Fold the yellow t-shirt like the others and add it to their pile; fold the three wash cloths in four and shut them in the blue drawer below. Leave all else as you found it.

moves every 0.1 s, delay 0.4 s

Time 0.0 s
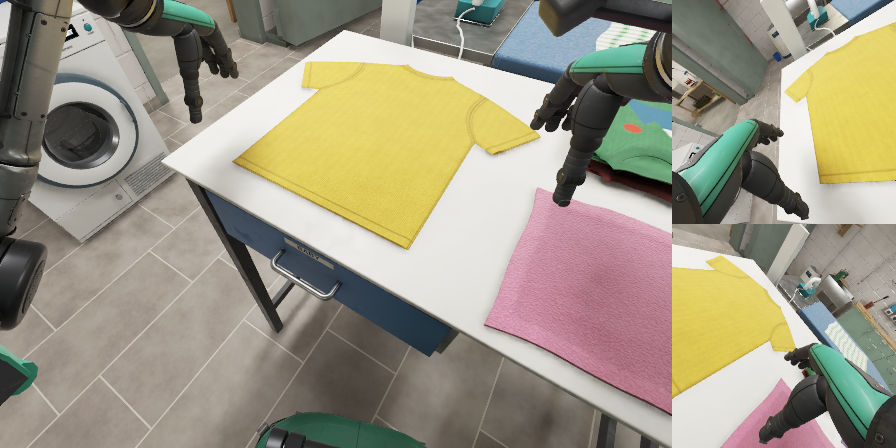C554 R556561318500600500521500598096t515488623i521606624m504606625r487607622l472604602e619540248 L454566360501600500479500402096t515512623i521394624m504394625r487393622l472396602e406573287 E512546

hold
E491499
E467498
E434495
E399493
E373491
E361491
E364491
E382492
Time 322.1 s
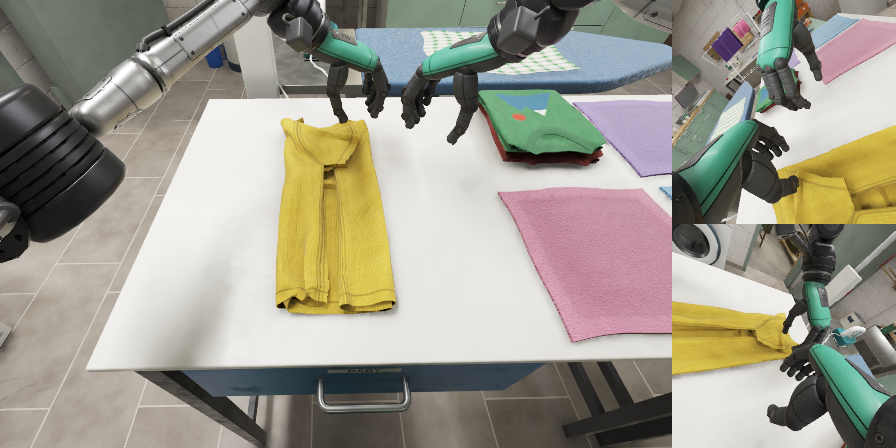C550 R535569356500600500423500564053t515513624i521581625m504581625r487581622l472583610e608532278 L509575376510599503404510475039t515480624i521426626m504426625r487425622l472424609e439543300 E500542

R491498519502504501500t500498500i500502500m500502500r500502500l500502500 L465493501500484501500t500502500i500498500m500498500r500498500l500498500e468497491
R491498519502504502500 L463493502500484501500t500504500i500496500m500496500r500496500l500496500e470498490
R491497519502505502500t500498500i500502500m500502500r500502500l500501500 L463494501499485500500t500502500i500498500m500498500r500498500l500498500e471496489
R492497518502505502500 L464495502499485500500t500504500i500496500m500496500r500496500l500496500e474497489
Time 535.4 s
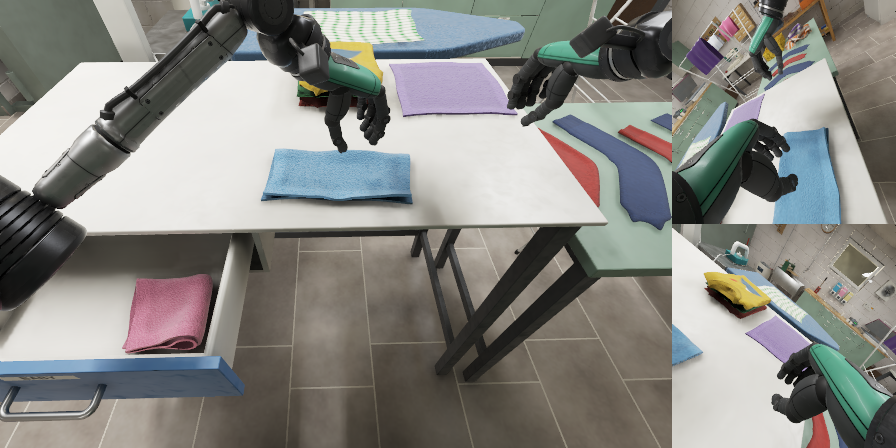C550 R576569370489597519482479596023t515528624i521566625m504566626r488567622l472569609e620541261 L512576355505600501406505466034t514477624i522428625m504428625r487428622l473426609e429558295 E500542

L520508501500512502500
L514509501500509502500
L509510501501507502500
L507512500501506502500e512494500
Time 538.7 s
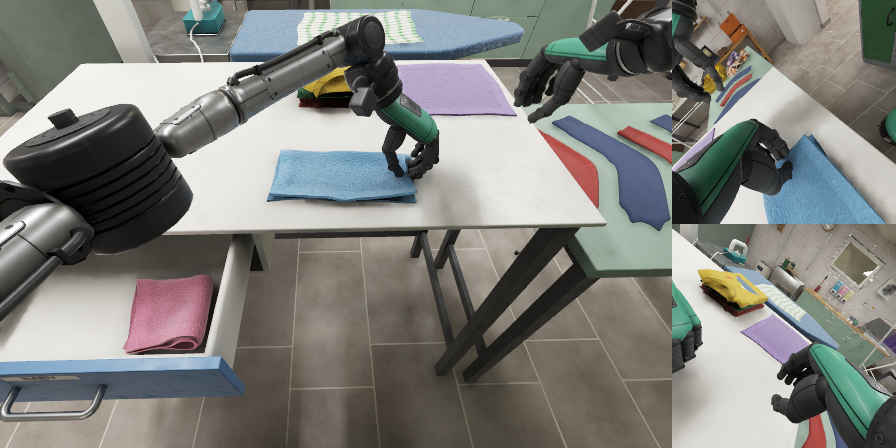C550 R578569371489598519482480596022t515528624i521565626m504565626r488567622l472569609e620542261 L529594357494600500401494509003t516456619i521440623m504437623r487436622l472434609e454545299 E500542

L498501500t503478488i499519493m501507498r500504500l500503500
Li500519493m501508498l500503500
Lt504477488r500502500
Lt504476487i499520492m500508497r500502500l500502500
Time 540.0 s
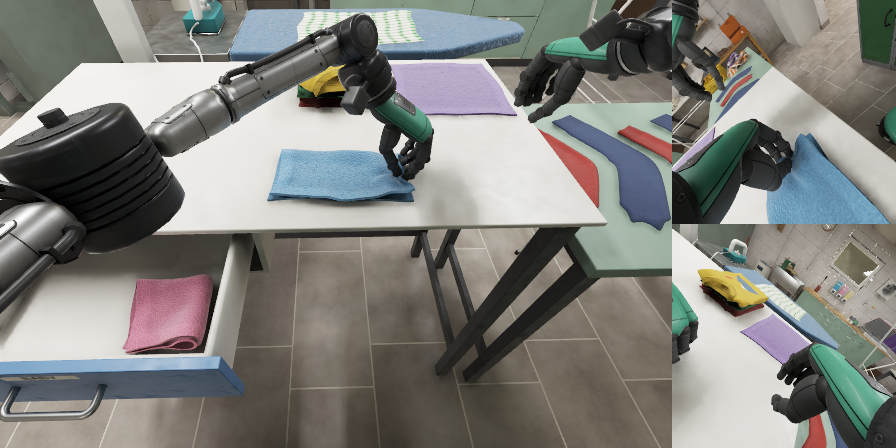C550 R578569371489598519482480596022t515528624i521565626m504565626r488567622l472569609e620542261 L527593358495600500401495510000t517454620i525442625m504443624r487447622l472445609e452545299 E500542

L497487500500499495500i491517492
L496485500499499494500i494519491r500501500l500501500
L495484500499499494500
L492483500499499493500t507475486i499521491
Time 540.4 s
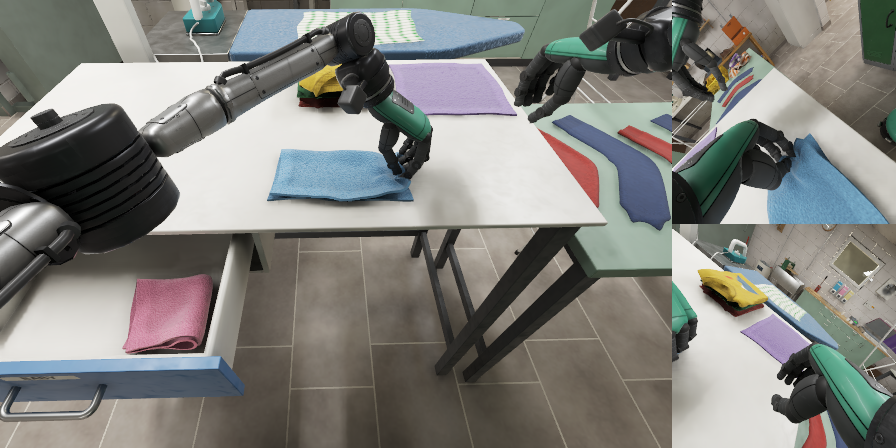C550 R578569371489598519482480596022t515528624i521565626m504565626r488567622l472569609e620541261 L527592358497600500400497509000t516453620i527444625m504443625r487448622l472446609e451545300 E500542

L489483500500499492500m501512495
L486483501499499491500
L485483501499499491500m502514494
L487486500499499493500t509474485i502522490r500501500l500501500
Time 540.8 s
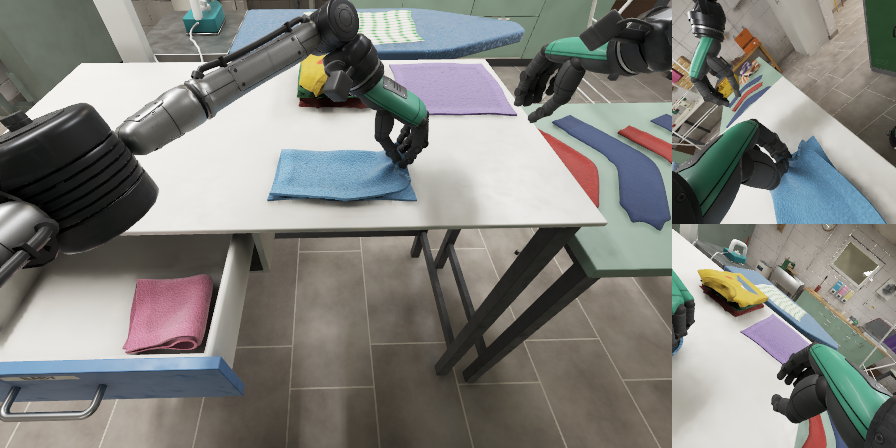C550 R578569371489598519482480596022t515528624i521565626m504565626r488567622l472569609e620541261 L525585358506600499401507508000t511452620i519443625m503441626r487449622l472447609e444546300 E500542

L490490500500500495500
L495495500
L498498500500500499500m501515493
hold
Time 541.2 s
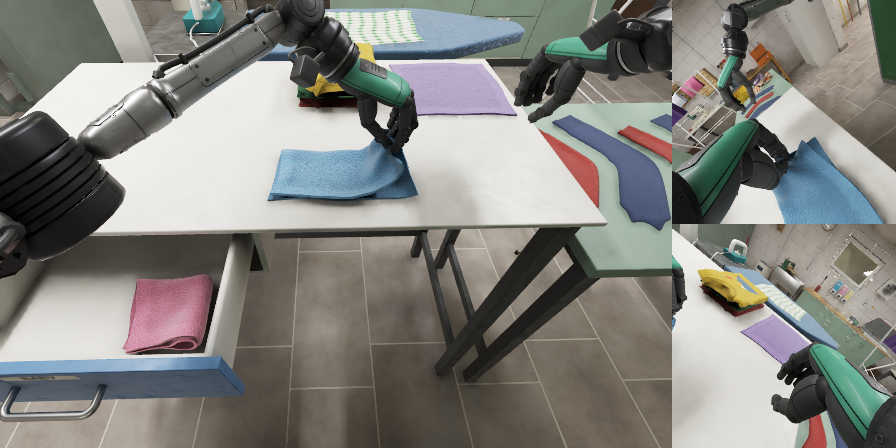C550 R578569371489598519482480596022t515528624i521565626m504565626r488567622l472569609e620541261 L520579358518598499402518506000t510453620i518443625m503441626r487449622l472447609e438547299 E500542

hold
hold
L502501499500500501500
L505504499500500502500
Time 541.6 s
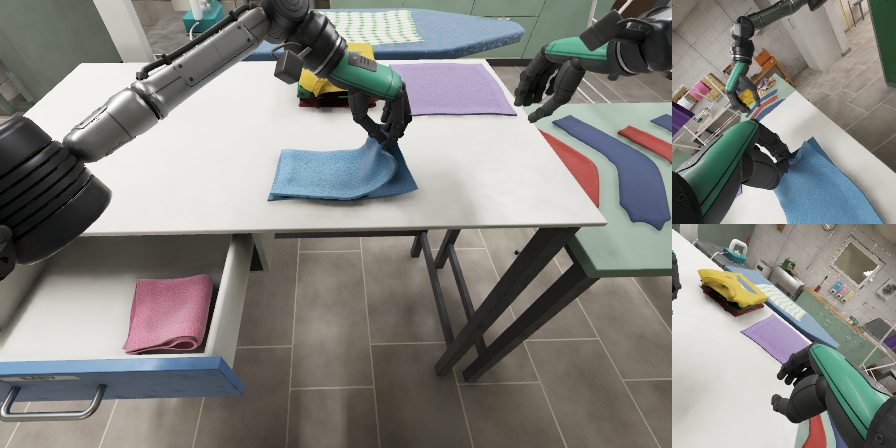C550 R578569371489598519482480596022t515528624i521565626m504565626r488567622l472569609e620541261 L518577358521598499402521506000t512453620i520443625m504440627r487449622l472448609e434548299 E500542

L508508499500501504500
L510511500500501506500e513493502
L511513500501501507500
L512514499501500508500
L512513499501500508500
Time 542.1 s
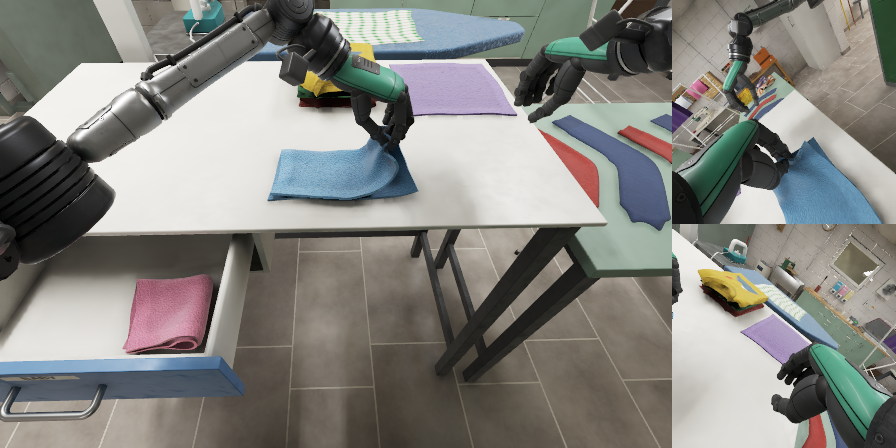C550 R578569371489598519482480596022t515528624i521565626m504565626r488567622l472569609e620542261 L520579358519598499402519506000t512453620i520443625m504440627r487449622l472448609e435548299 E500542

L510512499501501507500
L508512499500501506500
L506512498500501506500
L505510499501501505500
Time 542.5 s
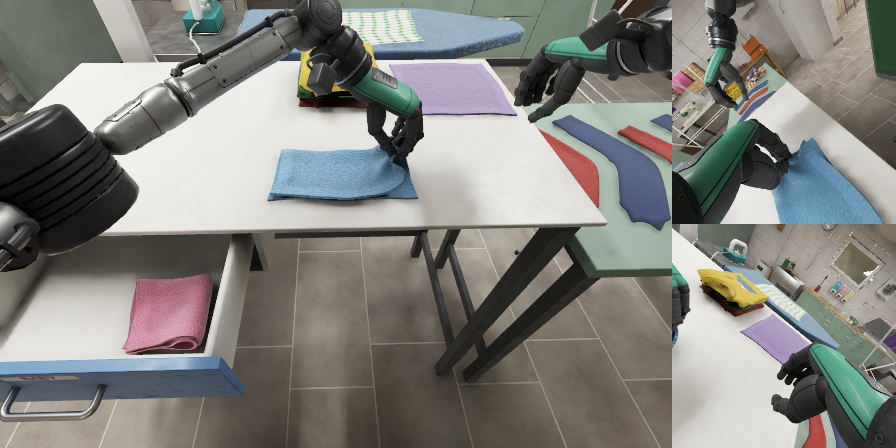C550 R578569371489598519482480596022t515528624i521565626m504565626r488567622l472569609e620541261 L524584358508600499401508507000t512453620i520443625m504440627r487449622l472448609e441546300 E500542

L504507499501501504500t508474485
L504504499501501503500t507482491i500516493m501512495r500499500l500498500
L504501499500500503500t505498500i500506498m500506497r500495500l500495500
L504500500500500502500t503514504i500496500m500499499r501492500l500489500
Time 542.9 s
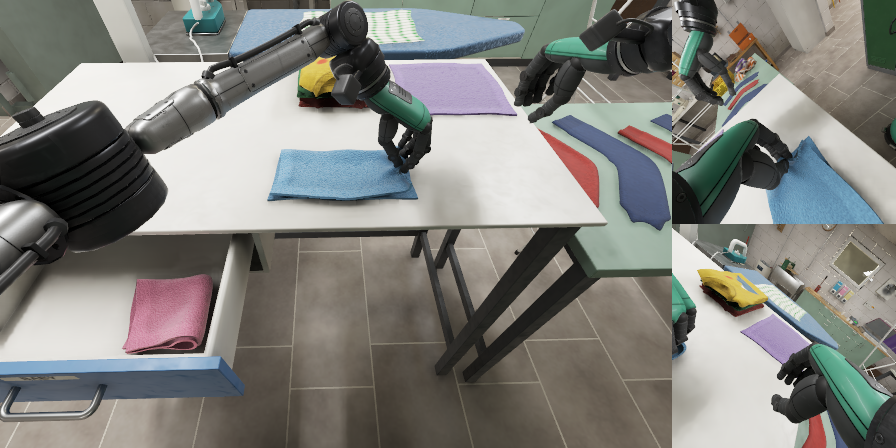C550 R578569371489598519482480596022t515528624i521565626m504565626r488567622l472569609e620541261 L527589357499600500400499509000t512453620i520443625m504440627r487449622l472448609e448545300 E500542

L504499500t503513504i499498500m500502498r500493499l500494500e506494500
L503500499500500501500t504518503i499493499m501496498r500492499l499491500e504493501
L503499499t501507501i500498500m500499500r500497500l500498500e504493501
L503499499500500502500t500506500i500494500m500494500r500493500l500493500e504495499
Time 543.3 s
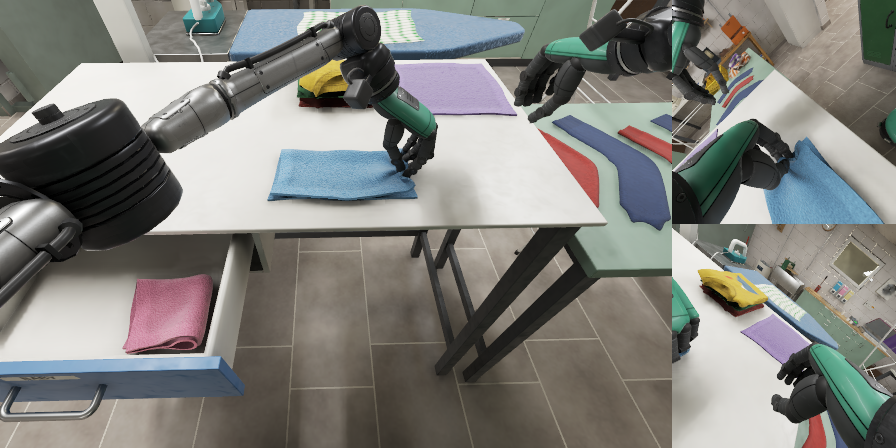C550 R578569371489598519482480596022t515528624i521565626m504565626r488567622l472569609e620542261 L528591357495600500401495510000t512454621i522443626m503440627r487446622l473444609e452544300 E500542

L502498500t499501499i500498500m500497500r500496500l500497500e504495500
L502497499501500502500t499506500i500493500m500492500r500492500l500492500e503495500
L501496499t500502500i500498500m500498500r500498500l500498500
L502495499500500501500t500506500i500493500m500494500r500494500l500494500
